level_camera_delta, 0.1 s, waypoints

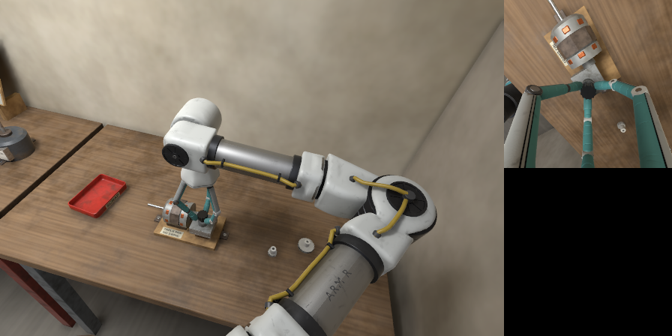R -75 603 446, 0 100 0, 97 0 25, 22, tips 0 -17 200, 16 10 200, -15 8 199. Base. Camera 703, 6 68 73, 100 -9 0

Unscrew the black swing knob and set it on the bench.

R500499499500390500485t500517494i481488492m519490493 B500500500
